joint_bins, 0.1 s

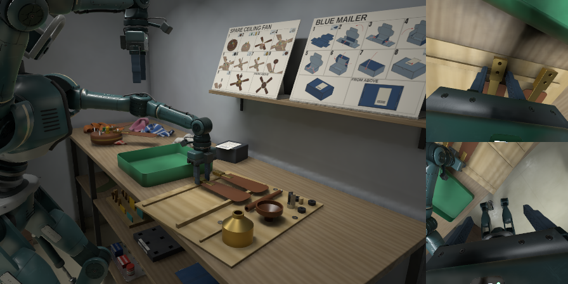R joints 150 20 -119 83 -36 97 -129, 405 -99 423, 0 0 -100, 0 -100 0, 110. L joints 83 9 -97 49 90 -80 -11, 596 81 29, 0 0 -100, 78 62 0, 40. Torso joints 353. Base. Camera 521 -1007 477, 10 96 -26, 99 -10 1

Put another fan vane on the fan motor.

128 128 128 128 128 128 128 255 128 128 128 128 128 128 128 1 128 128 128 128
